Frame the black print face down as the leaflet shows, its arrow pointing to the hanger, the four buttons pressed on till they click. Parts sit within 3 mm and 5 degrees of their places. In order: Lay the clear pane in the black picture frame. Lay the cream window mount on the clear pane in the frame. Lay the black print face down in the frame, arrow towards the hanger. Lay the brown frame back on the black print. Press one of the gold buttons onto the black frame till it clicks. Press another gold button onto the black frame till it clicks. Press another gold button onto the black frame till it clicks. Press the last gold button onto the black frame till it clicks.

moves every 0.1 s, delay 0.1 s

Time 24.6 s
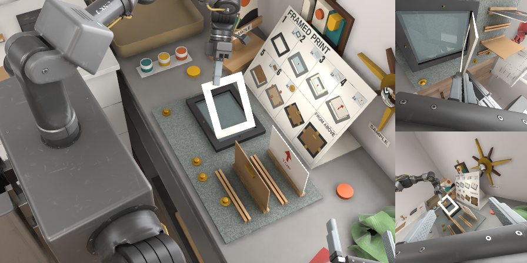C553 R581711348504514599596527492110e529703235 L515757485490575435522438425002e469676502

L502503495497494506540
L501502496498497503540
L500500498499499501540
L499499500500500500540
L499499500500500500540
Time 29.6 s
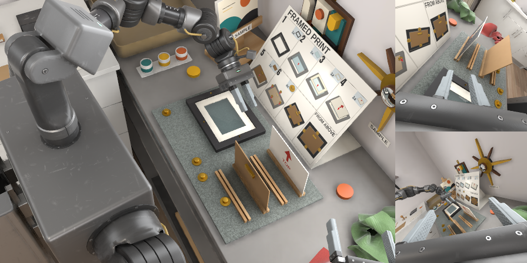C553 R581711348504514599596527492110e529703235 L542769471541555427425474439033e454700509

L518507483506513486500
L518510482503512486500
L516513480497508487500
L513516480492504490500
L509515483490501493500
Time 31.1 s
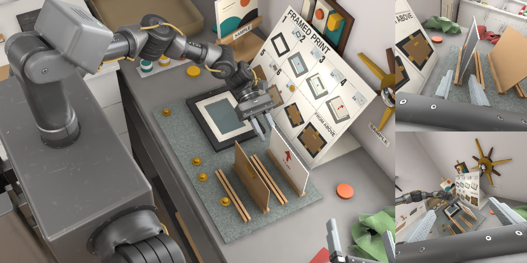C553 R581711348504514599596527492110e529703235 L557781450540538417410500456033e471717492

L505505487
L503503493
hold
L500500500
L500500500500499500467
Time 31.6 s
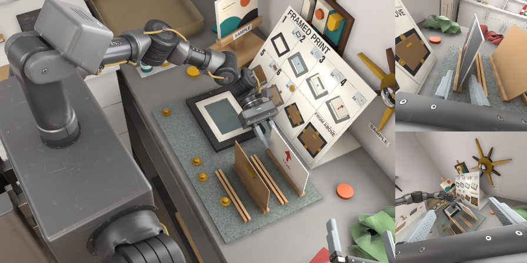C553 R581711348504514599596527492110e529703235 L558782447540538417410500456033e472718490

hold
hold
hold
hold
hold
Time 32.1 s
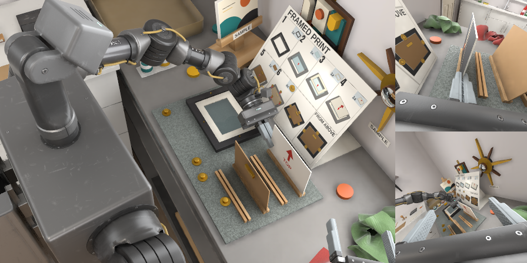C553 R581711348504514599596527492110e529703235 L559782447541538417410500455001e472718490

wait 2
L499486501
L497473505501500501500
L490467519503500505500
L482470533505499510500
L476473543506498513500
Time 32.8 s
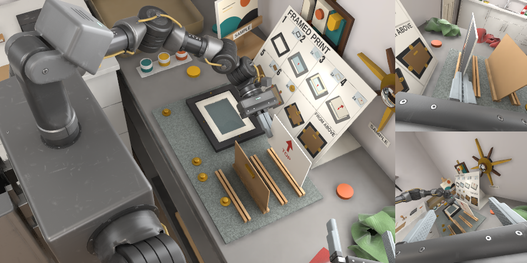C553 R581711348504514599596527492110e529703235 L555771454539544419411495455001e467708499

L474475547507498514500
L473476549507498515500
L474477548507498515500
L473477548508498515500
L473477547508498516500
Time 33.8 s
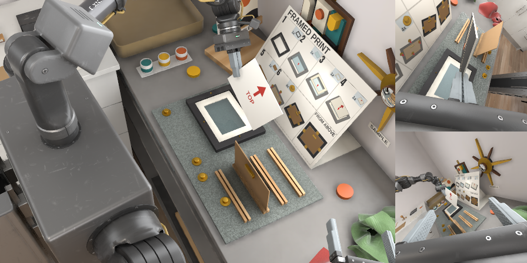C553 R581711348504514599596527492110e529703235 L532752490517573434430462439001e462676507

L488497499500489517500
L488497499500489517500
L489496498500489517500
L489497498500489517500
L488496498500489516500
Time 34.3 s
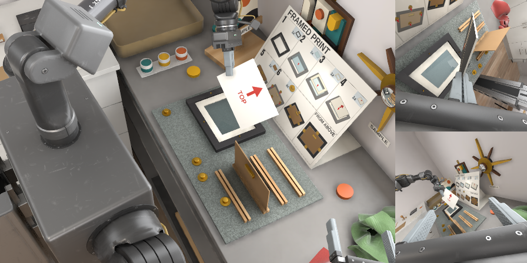C553 R581711348504514599596527492110e529703235 L525751489507577436461443427001e464672506

L488496499500489516500
L488496499500489517500
L488496498500489517500
L488496498500489517500
L489498498500489516500
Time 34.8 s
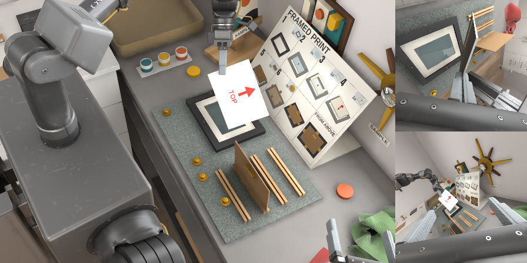C553 R581711348504514599596527492110e529703235 L520749488497578437491437423001e466670504

L490501498501490515500
L494510497501492512500
L499517496500495509500
L501514497500498505500
hold
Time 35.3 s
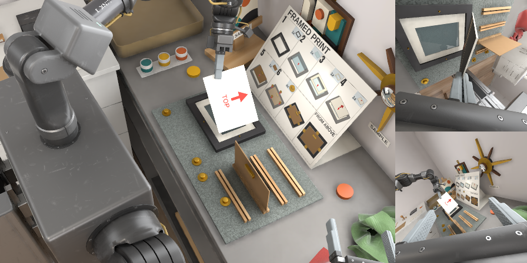C553 R581711348504514599596527492110e529703235 L517753487489577437516438423001e470672501

hold
hold
hold
hold
L499503499499499501500
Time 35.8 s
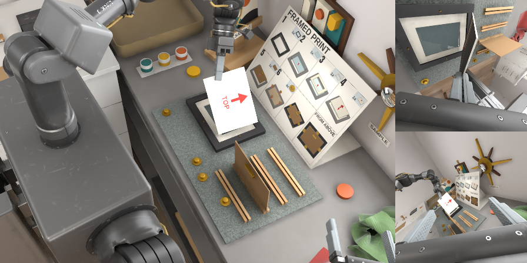C553 R581711348504514599596527492110e529703235 L517753487489577437516439423001e472673500

L497506498498498502500
L496508497498498502500
L497508498499498501500
L498506497500497501500
L497503496499496502500
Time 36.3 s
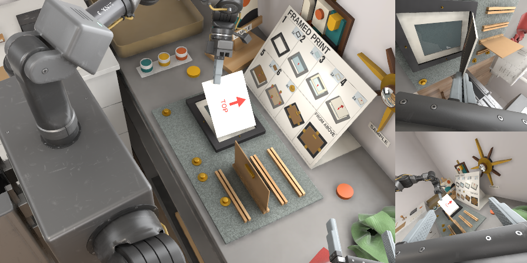C553 R581711348504514599596527492110e529703235 L516757486489575435520438424001e471676501

L499501495498495504500
L501501495497494505500
L502502494497494505500
L501502496498495504540
L500501498499498502540
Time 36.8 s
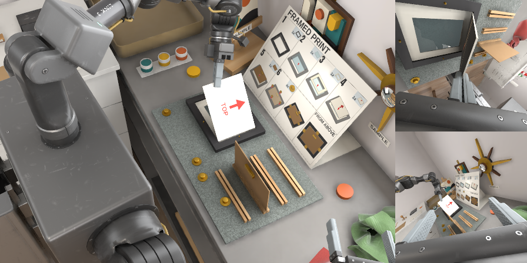C553 R581711348504514599596527492110e529703235 L516758484491572432532437429001e470679502

L500500499500500501540
L500500499500500501540
L500500500500500500540
L500500500500500500540
hold
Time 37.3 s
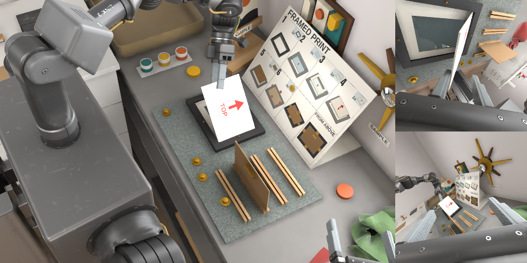C553 R581711348504514599596527492110e529703235 L516758483491572431533437430050e471680501

hold
hold
hold
L499501500500499499500
L498506504500496495500
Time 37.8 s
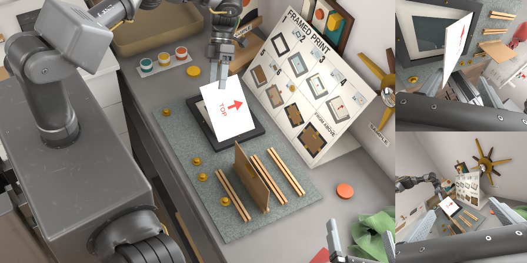C553 R581711348504514599596527492110e529703235 L516758483491572431534437430070e470680502

L497512509500492490500
L496517513500490487500
L496520514500489486500
L496523513500489486500
L497525512500488486500
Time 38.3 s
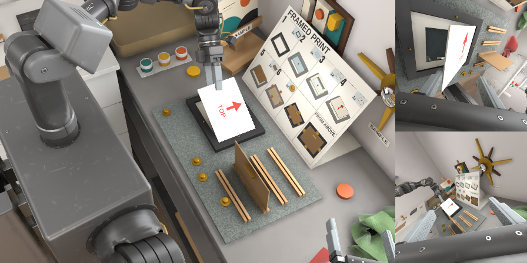C553 R581711348504514599596527492110e529703235 L515766488514572432531431434070e452688512

L498525510500488487500
L498525509499488487500
L499522506499488487500
L499518505499488489500
L497510507500492493500
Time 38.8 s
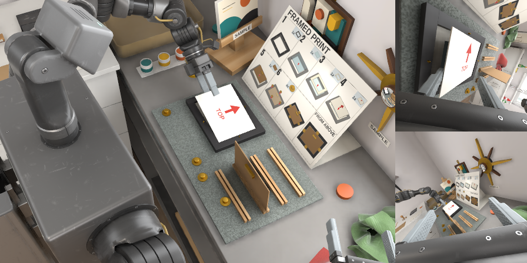C553 R581711348504514599596527492110e529703235 L514778493545564438528424441070e427704516

L495504510
L494500511
L493499511
L493493511
L494488509
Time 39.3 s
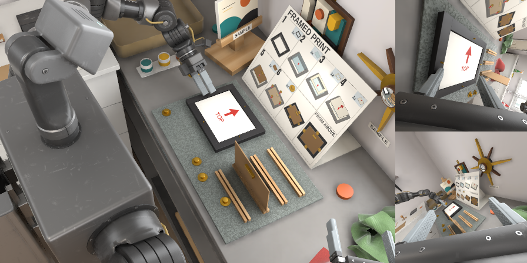C553 R581711348504514599596527492110e529703235 L511779498549563440528423442070e423705516

L496490505
hold
hold
hold
hold
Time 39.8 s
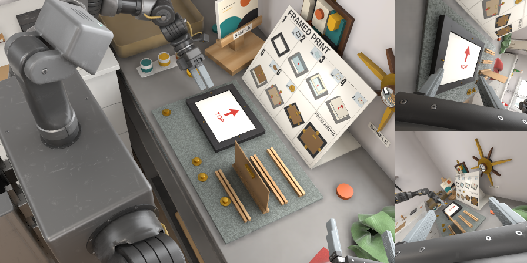C553 R581711348504514599596527492110e529703235 L510776500549563440528423442070e422703517

L502497494502503496463
L504495488504507493500
L505492482505510490500e500494502
L506490478506512488500e500493502
L507490476507514487500e501497500
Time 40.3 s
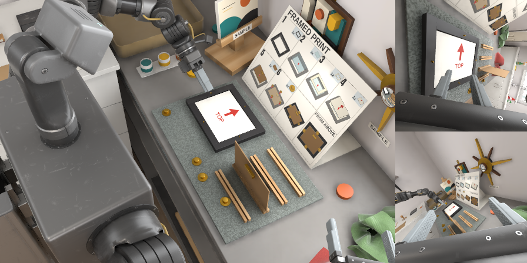C553 R581711348504514599596527492110e529703235 L511774494549561438513425436033e421702517

L507490477507514487500e501499499
L507490477507514486500
L507490476507514486500
L506490476507514487500
L506491476508513487500
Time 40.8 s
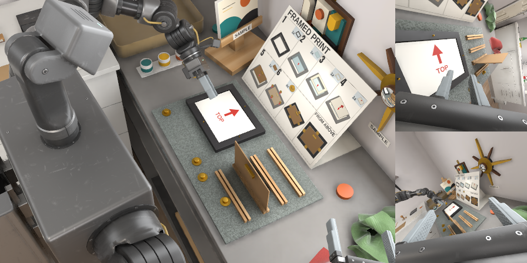C553 R581711348504514599596527492110e529703235 L515769482547558434479435427033e423700518

L506493477507513487500
L506496478507514487500
L506500478507514486500
L506503478507513486500
L505505478507513487500
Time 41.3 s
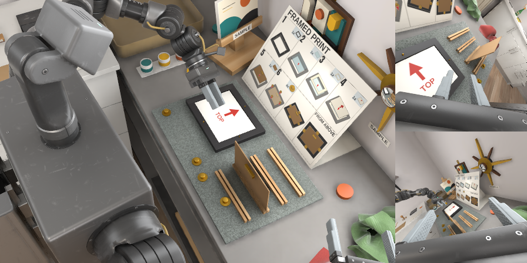C553 R581711348504514599596527492110e529703235 L518766471545556430448453429033e427700517

L505505479507514487500
L506506478507514487500
L506506479507513487500
L506506478508513487500
L505506479507514486500
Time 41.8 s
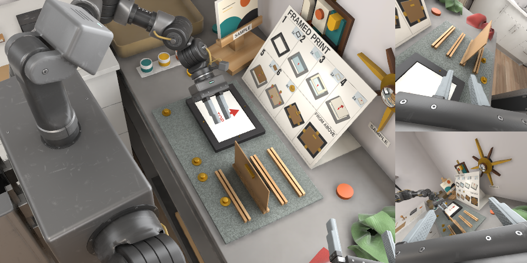C553 R581711348504514599596527492110e529703235 L521769460541555427424477440033e433702515

L506507477506513486500
L507509476503512486500
L509513476497508488500
L509516478491505490500
L507515483490502493500
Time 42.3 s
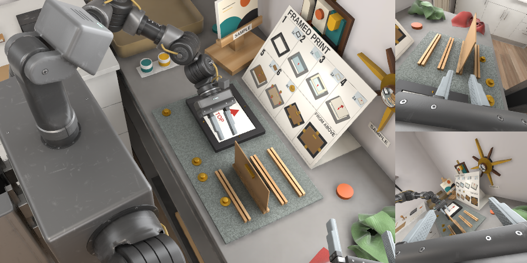C553 R581711348504514599596527492110e529703235 L525775448538549422411499455033e441707512

L506511488491500495500
L503506493494499497500
hold
hold
hold
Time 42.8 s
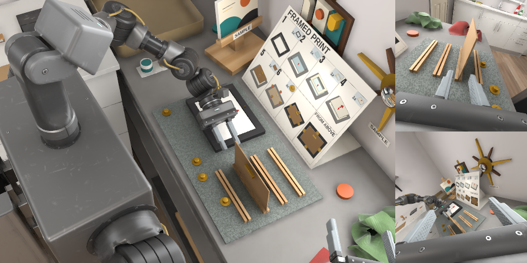C553 R581711348504514599596527492110e529703235 L527778443541537417410500456033e442717508

L505504491
L509508481
L511509476
L510508479
L506505487
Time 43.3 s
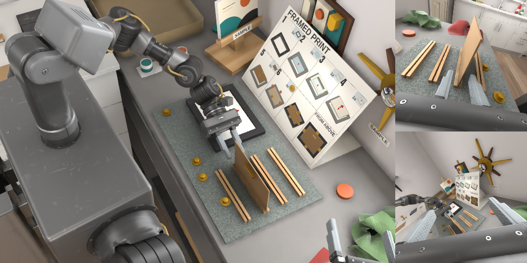C553 R581711348504514599596527492110e529703235 L531781436541537417410500456033e446719506

hold
L500500500
L499500500500500500467
hold
hold
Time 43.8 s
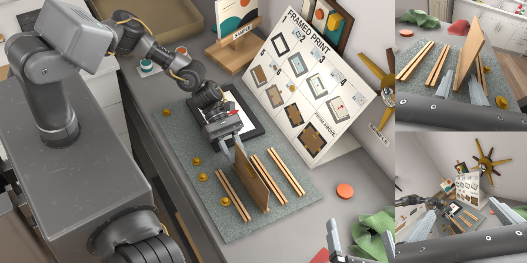C553 R581711348504514599596527492110e529703235 L531782434541537417410500456023e448721504

hold
hold
hold
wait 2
L499487502
L497473505501500501500
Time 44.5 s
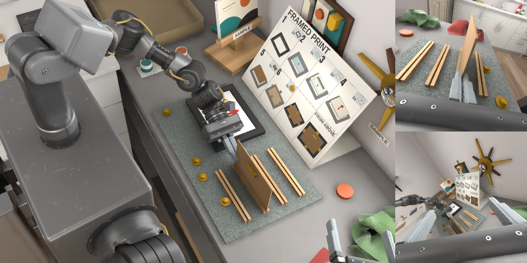C553 R581711348504514599596527492110e529703235 L531782434541537417410500456002e448721504

L490466518503499505500e489469518
L482470532505499510500
L477473543506499513500
L475476547507498514500
L473477548507498515500
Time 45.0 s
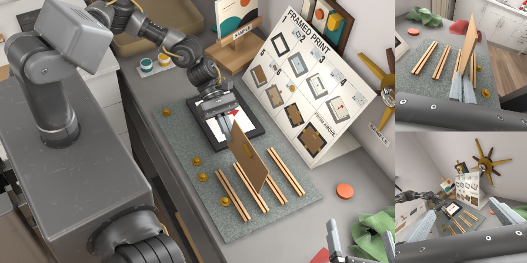C553 R581711348504514599596527492110e529703235 L525768445537547420412492454002e441706512

L473476548507498515500
L473476548507498516500
L474477547507498516500
L480481541506496517500
L488485532504493518500
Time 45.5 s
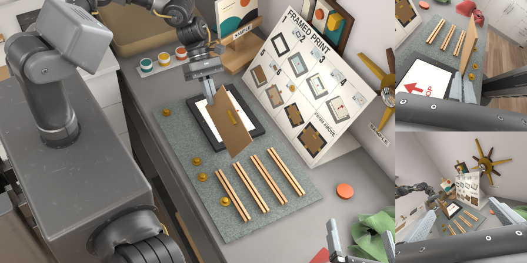C553 R581711348504514599596527492110e529703235 L511756472524567430419474448002e432685518

L496490521503491518500
L502494512501490518500
L506497507500489517500
L506497507500489517500
L505497507500489517500
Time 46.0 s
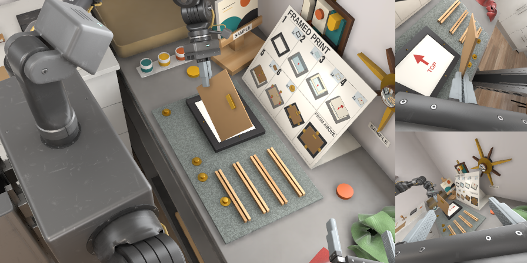C553 R581711348504514599596527492110e529703235 L510752480514574435438455436002e438680517

L505496507500489516500
L506496507501489516500
L506496507501489517500
L505497506500489517500
L505496506500488516500e523488487
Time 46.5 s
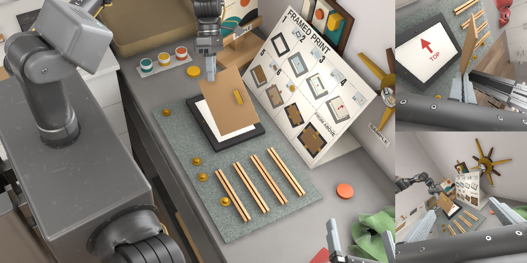C553 R581711348504514599596527492110e529703235 L512750484504578437467442426002e450676513

L505496506500488516500e524485485
L505496506500489516500e527486483
L505499506500490516500e529490483
L506501505501490515500e529496480
L505509502501492513500
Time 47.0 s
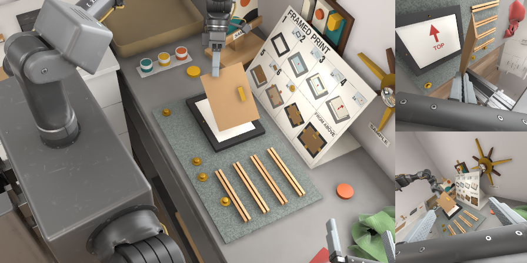C553 R581711348504514599596527492110e529703235 L515749487493577437504437423002e466670504

L503516499501495509500
L501513498
hold
L500501500
hold
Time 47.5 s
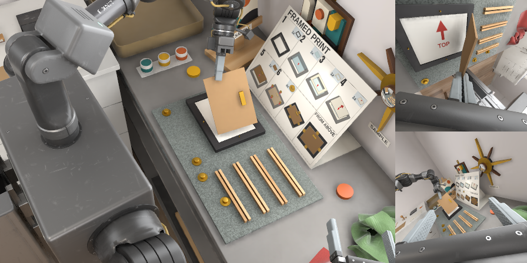C553 R581711348504514599596527492110e529702235 L517753487489577437516439422002e471673500

L500500500
L499501500499499501500
L498504498499498502500
L498506497498497502500
L498506496498496502500
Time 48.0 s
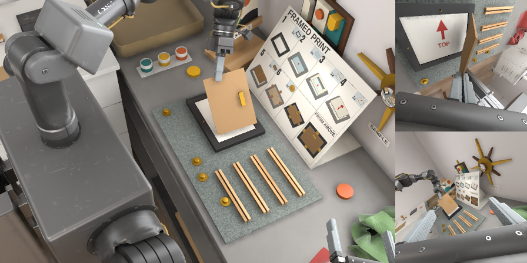C553 R581711348504514599596527492110e529703235 L516755486489576436518438423002e472675500

L498505496498496503500
L497504496499496503500e493501504
L498502495499496503500
L499500495498495504500
L500501496497495504500
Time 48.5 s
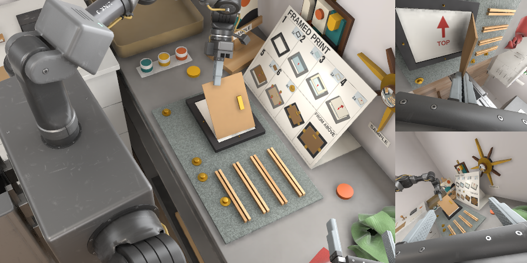C553 R581711348504514599596527492110e529703235 L516757485490574434526438426002e469676502

L501502496498496503500
L501502497499498502540
L500500499499499501540
L499500500500500501540
L500500500500500500540
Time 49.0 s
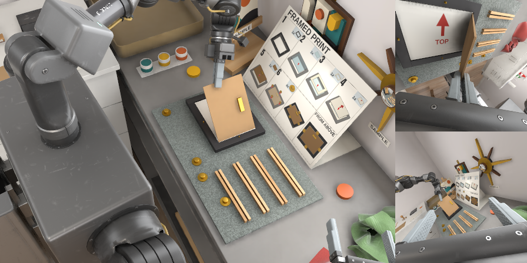C553 R581711348504514599596527492110e529703235 L516757483491572431533437430013e469678502

L500500500500500500540
L500500500500500500528
hold
hold
L499503502500498497500
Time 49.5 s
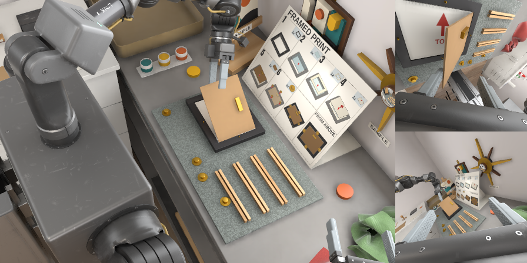C553 R581711348504514599596527492110e529703235 L516757483491572431533437430070e470678502

L497509506500494492500
L496515511500491488500
L495519515500489486500
L496522514500489486500
L497525513500488487500
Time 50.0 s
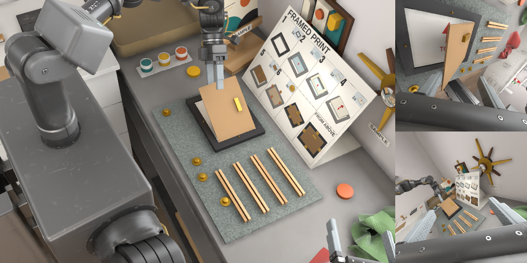C553 R581711348504514599596527492110e529703235 L515763487508572431531433433070e454685511

L498526511500488487500
L498526509499488487500
L498525507499488487500
L499522505499488488500
L498514506500490490500
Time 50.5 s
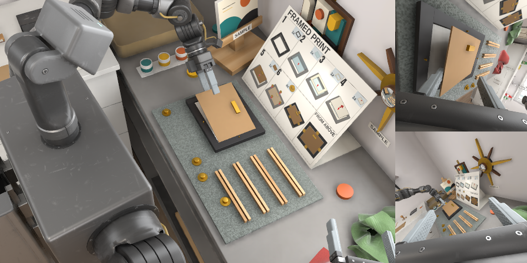C553 R581711348504514599596527492110e529703235 L514776492538567436528426439070e432700516

L497506507
L495501510500498498500
L494500511
L493497511
L493490510
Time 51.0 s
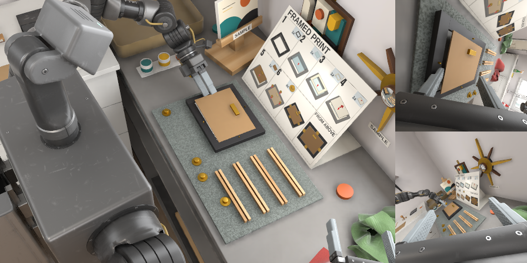C553 R581711348504514599596527492110e529703235 L511779497549563440527423442070e423704517

L495488507
L498493503
hold
hold
hold
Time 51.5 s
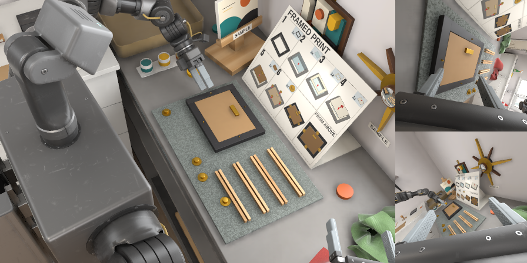C553 R581711348504514599596527492110e529703235 L510776499549563440527423442070e422702517

L499498492502503497462
L498496483504506494500
L498494475506510491500
L498493470507512489500
L498492467508513488500
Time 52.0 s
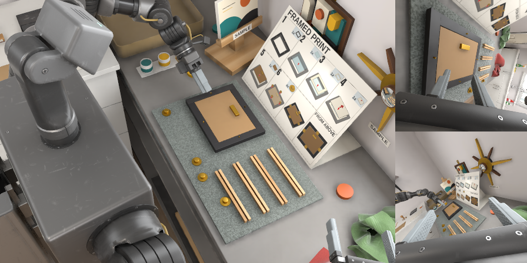C553 R581711348504514599596527492110e529703235 L509774492549562439514425435032e419701518

L497492466508513487500
L497492466508513487500
L497492467508513487500
L498493467508513488500
L498494467508513488500
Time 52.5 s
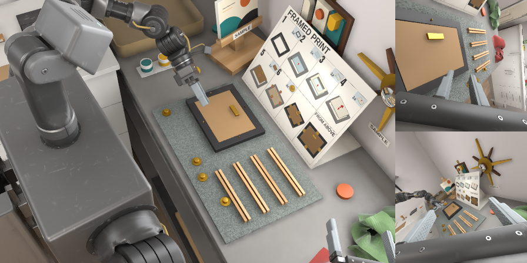C553 R581711348504514599596527492110e529703235 L508771477548561437485435426032e416701518

L497496467508513487500
L497498467508513487500
L497501467508513487500
L497504467508513488500e508504499
L497506468508512488500e509506498
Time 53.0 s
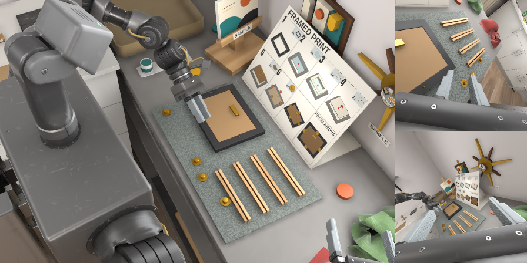C553 R581711348504514599596527492110e529703235 L507769460547560435455453424032e417703517

L496508468508513488500e510508497
L496509468508513488500e511511496
L496509469508513487500e512511496
L497508468508513487500
L496509468508513488500
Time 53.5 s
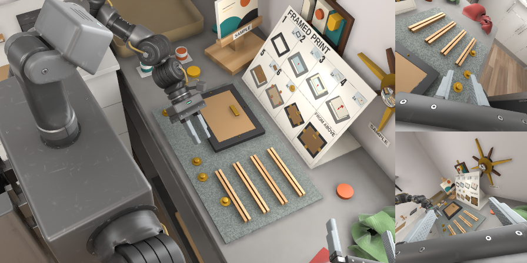C553 R581711348504514599596527492110e529703235 L505773443545559433430477432032e422707516

L497511468508512488500
L498515471507511489500
L499520479504507493500
L501522488502503497500
L501515496
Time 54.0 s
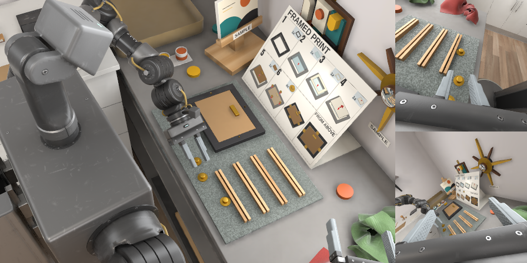C553 R581711348504514599596527492110e529703235 L504780428543559432416499446032e429715513

L501506499
hold
hold
hold
L502505496
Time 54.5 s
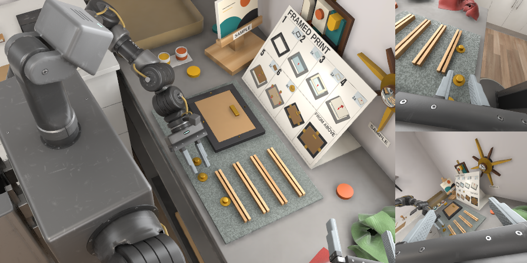C553 R581711348504514599596527492110e529703235 L505784427543559432416500446032e430717511

L504511492
L504514492
L502513495
L501509498
hold
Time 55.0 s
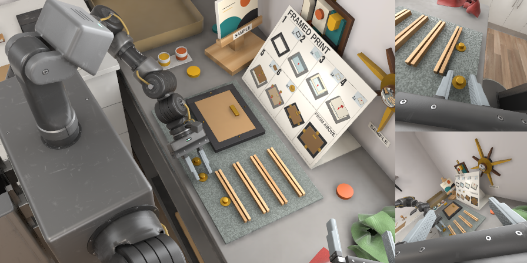C553 R581711348504514599596527492110e529703235 L506789424543559432416500446032e432721509

L500500500
L499499500500501500468
hold
L500500500
hold
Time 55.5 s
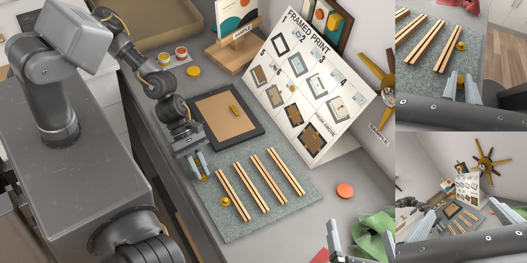C553 R581711348504514599596527492110e529703235 L506790424542559432415500447015e433722509

hold
hold
L500486500
L502473503
L510470517
L519477531e501475510
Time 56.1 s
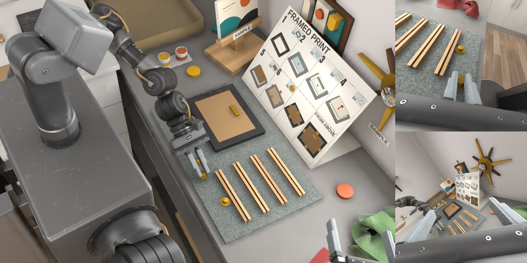C553 R581711348504514599596527492110e529703235 L507783425543559432415500447015e433717511

L526487543e504478507
L529496548e507483504
L529500550500499500500e509488502
L530500551
L529500549
